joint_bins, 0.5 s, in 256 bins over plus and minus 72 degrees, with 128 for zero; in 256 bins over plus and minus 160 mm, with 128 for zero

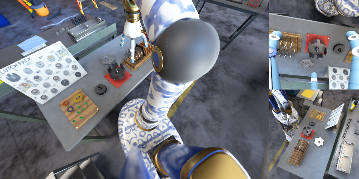R joints 8 -4 -4 98 0 86 -102, 390 -70 345, 0 0 -100, 0 100 0, 142, tips 0 -82 147, 71 41 147, -71 41 147. Torso joints 533. Base. Camera -3 122 688, 42 -21 -88, -45 -89 0

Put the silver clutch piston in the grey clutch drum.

128 128 128 128 128 128 128 255 128 128 128 128 128 128 128 128 128 128 142 128 134
